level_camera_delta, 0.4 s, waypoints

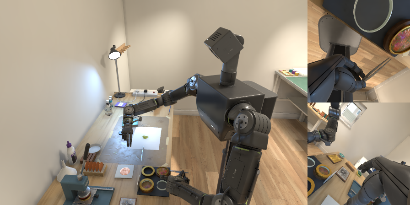R -160 740 921, 2 91 -42, 3 -42 -90, 81, tips 13 -9 104, 19 86 105, 5 85 105, -8 34 56, -18 32 50. L 146 877 809, 36 2 93, -19 -98 9, 3, tips 12 -32 105, 20 -48 106, 6 -47 105, -8 -34 53, -18 -33 48. Base. Camera 1693, -1 46 89, 100 3 0

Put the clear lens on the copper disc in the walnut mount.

R500500499500501500498t500505501i502496500m500500500r500500500l500500500 L500489497500500500497t501496499i500502500m500502500r500500499l500500499 B500501500
